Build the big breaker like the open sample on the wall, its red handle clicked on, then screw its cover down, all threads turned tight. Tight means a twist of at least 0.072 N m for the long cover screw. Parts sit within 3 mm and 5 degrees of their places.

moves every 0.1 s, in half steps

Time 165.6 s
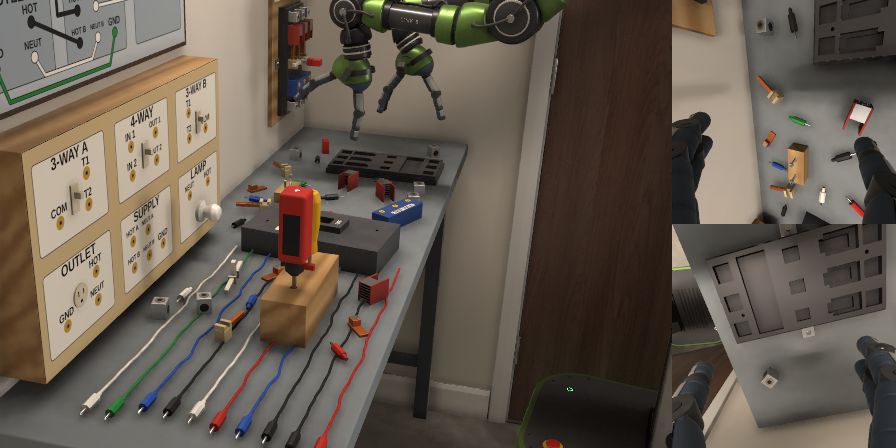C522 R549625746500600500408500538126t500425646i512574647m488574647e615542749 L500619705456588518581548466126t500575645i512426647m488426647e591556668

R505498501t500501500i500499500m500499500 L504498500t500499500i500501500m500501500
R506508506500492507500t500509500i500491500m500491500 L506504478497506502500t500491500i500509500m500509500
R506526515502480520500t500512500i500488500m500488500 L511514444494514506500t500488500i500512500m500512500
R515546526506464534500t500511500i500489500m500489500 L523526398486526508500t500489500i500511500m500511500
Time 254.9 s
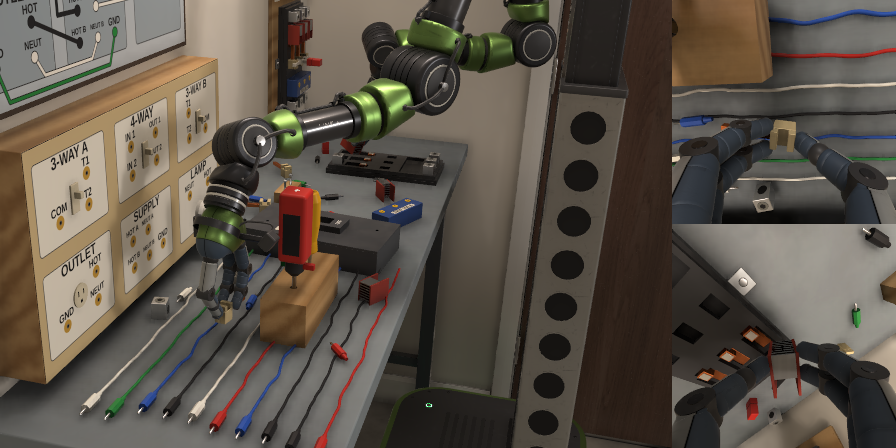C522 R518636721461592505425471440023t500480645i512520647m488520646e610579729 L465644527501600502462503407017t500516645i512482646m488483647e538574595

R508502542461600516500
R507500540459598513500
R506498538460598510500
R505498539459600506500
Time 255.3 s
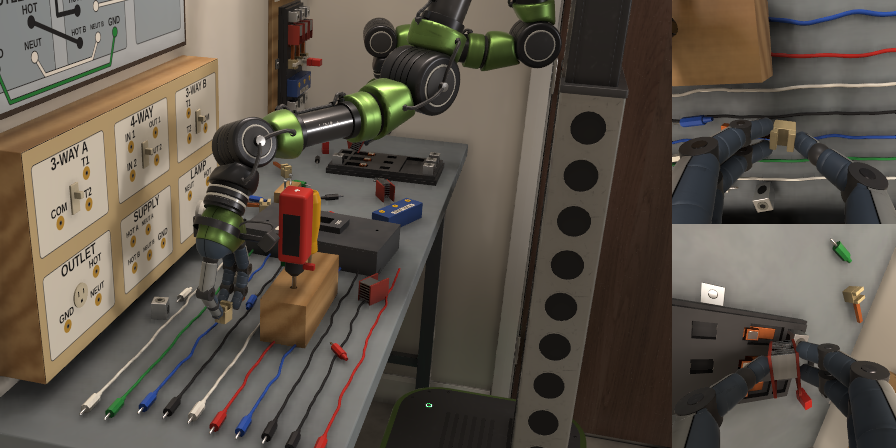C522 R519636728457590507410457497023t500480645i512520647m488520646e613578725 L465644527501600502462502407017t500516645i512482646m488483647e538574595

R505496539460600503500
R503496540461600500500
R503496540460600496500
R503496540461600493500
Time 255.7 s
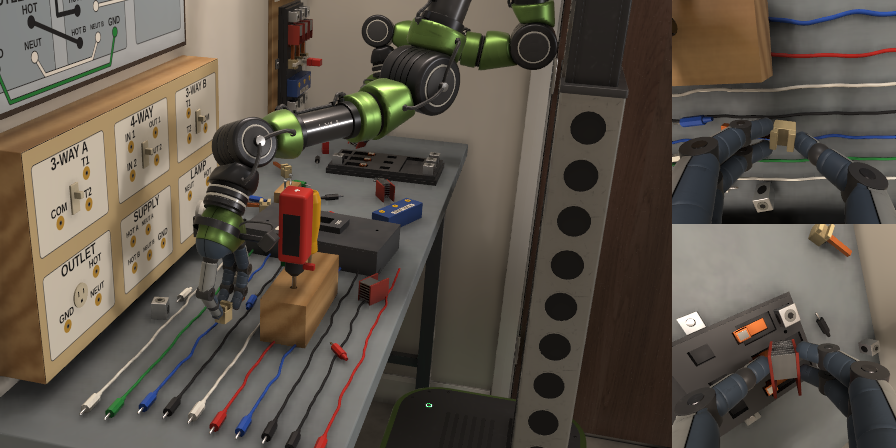C522 R519636734463592510425464556023t500480645i512520647m488520646e612579721 L465644527501600502462502407017t500516645i512482646m488483647e538574595

R501498541462600488500
R500498542466600483500
R501502544468600477500
R501504544473600474500
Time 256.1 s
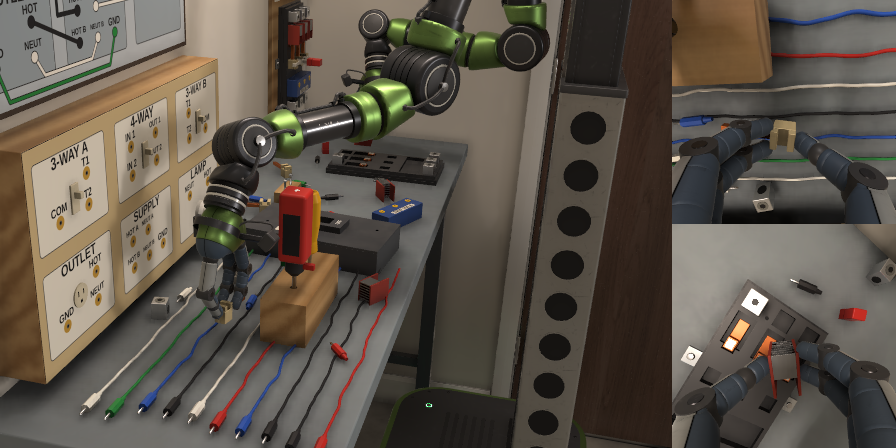C522 R519636741478597508467484593023t500480645i512520647m488520646e606579719 L465644527501600502462502407017t500516645i512482646m488483647e538574595

R499510545476600472500
R500516542483596471500
R499530533487578475500
R500538523491556482500
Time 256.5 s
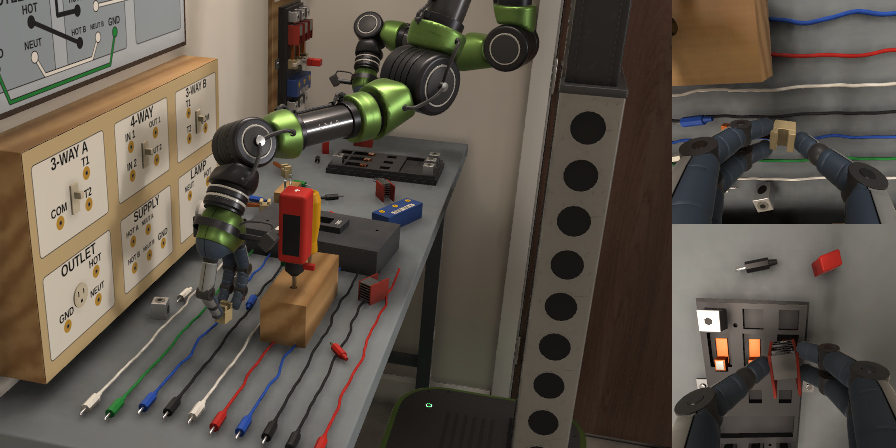C522 R519639747497600505516496599023t500480645i512520647m488520646e600580721 L465644527501600502462502407017t500516645i512482646m488483647e538574595

R503534512497532490500
hold
hold
hold
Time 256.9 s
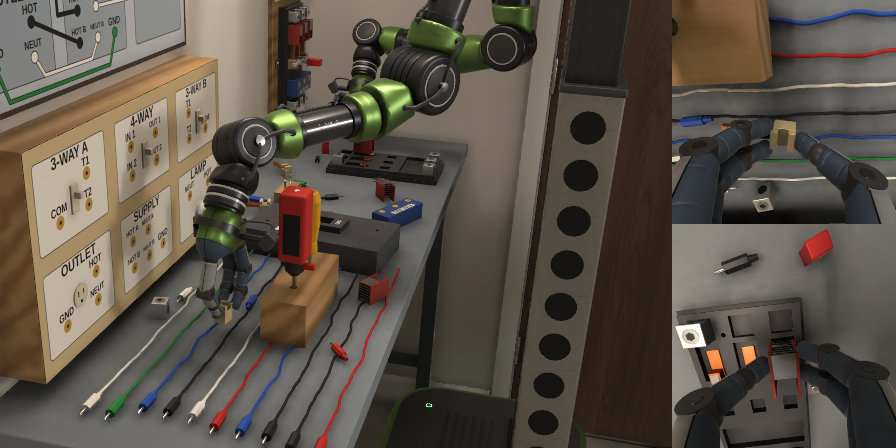C522 R519643748501600504525496597023t500480645i512520647m488520646e599580721 L465644527501600502462502407017t500516645i512482646m488483647e538574595

R501498502500500500500
hold
hold
R504500502
R504500502502498499500
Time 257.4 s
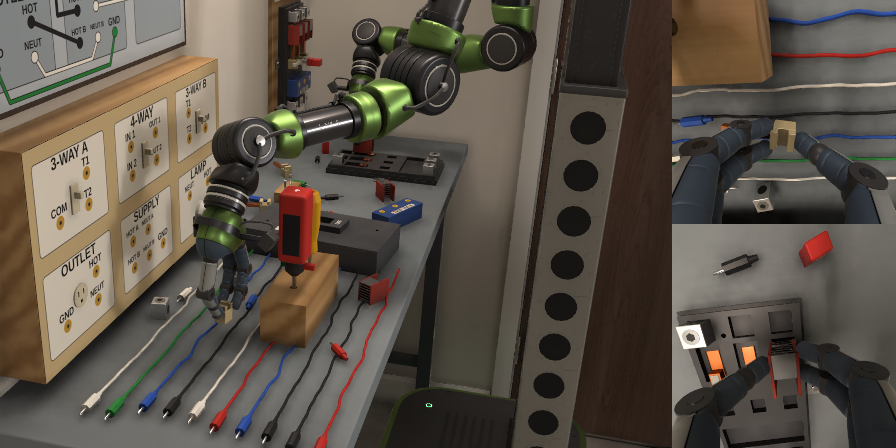C522 R519643748501600504525496597023t500480645i512520647m488520646e598580721 L465644527501600502462502407017t500516645i512482646m488483647e538574595

R504502502
R502506503
R501510502
R501512502499500498500
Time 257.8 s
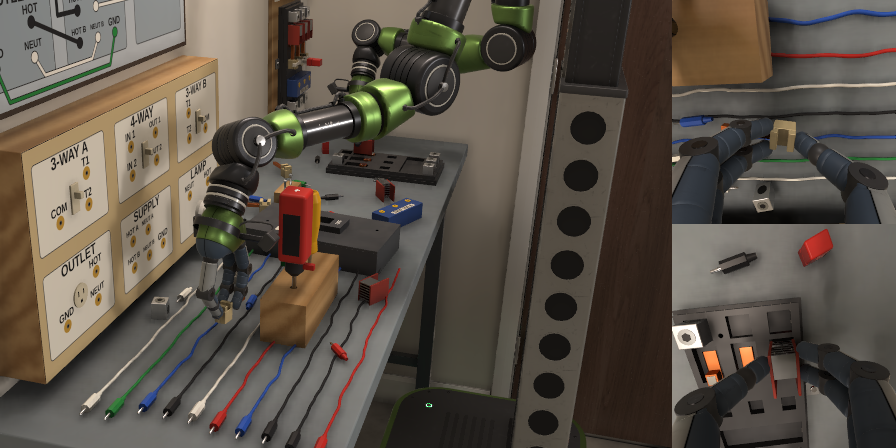C522 R519644749501600505525495597023t500480645i512520647m488520646e598580721 L465644527501600502462502407017t500516645i512482646m488483647e538574595

R503512501
R503512501
R503510501
hold
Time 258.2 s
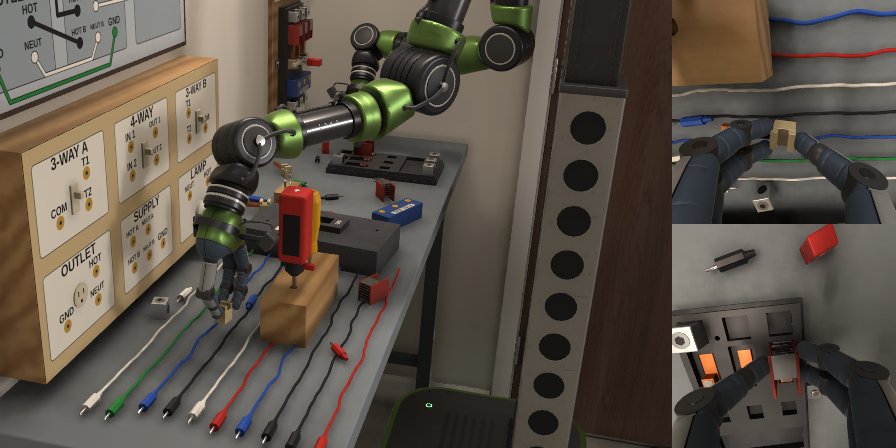C522 R519646748502600504525495597023t500480645i512520647m488520646e598580722 L465644527501600502462502407017t500516645i512482646m488483647e538574595

hold
hold
R503502501t500506498i500494498m500495498 L496480516501498495500
Rt500502499i500498499m500498499 L492462537503494489500
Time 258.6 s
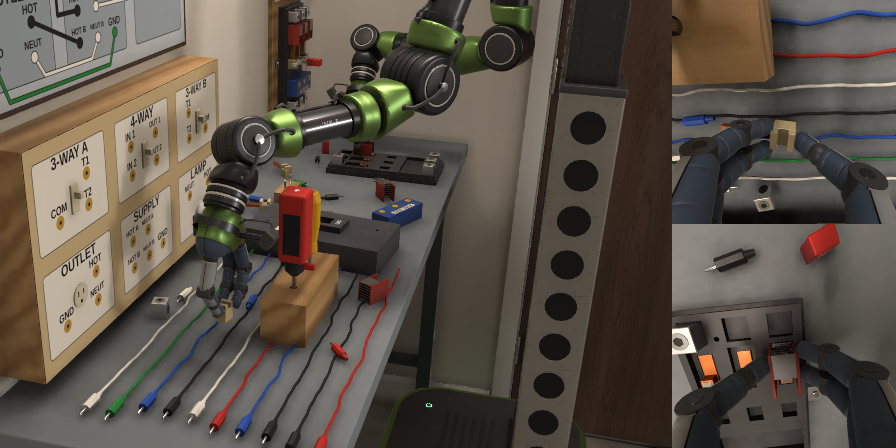C522 R519646748502600504525495597023t500480645i512520647m488520646e598580722 L465643528502600503463503407017t500516645i512482646m488483647e538574595

Rt500499500i500501500m500501500 L483450577505486481500
Rt500498500i500502500m500502500 L487454615508476474500
Rt500497500i500503500m500503500 L499464643508468479500
R501494502t500497500i500503500m500503500 L516472656507464484500t500493498m500508497
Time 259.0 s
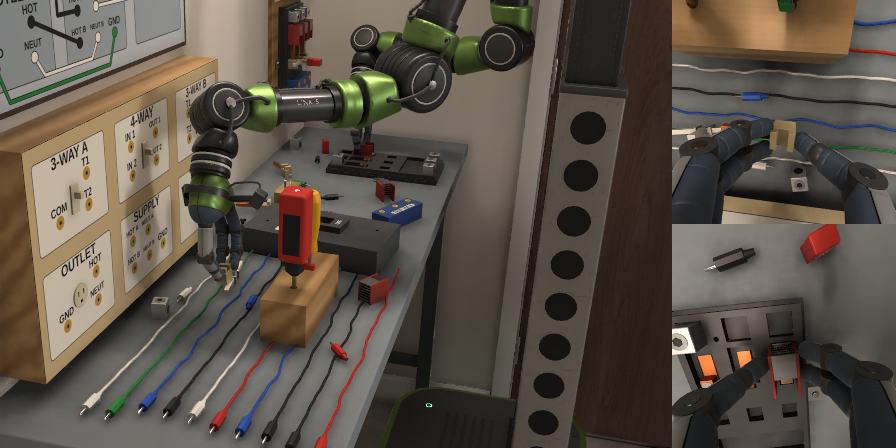C522 R519647748502600504525495597028t500477645i512522647m488522646e598580722 L463636546513599507476510403017t500516645i512482646m488483647e536574600

R503476501i500503500 L539478659507462496500
R504450502501502502500t500498500 L552480658507462503500
R503416510501506506500 L565484655508460509500
R502388520501510513500 L570488652509460511500
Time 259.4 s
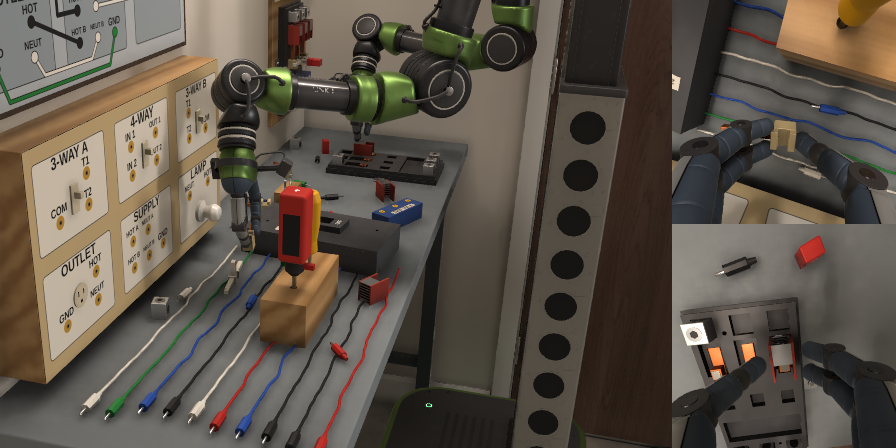C522 R519638749500600505526495596032t500475645i512524647m488524647e599580721 L471633572509599513497513401017t500517645i512482646m488483646e546578610

R501370532502514520500 L571490651510460513500
R500362542502520527500 L571492651510462513500
R498360548501524530500 L571494651513462513500
R499360552501526532500 L571496651514462512500
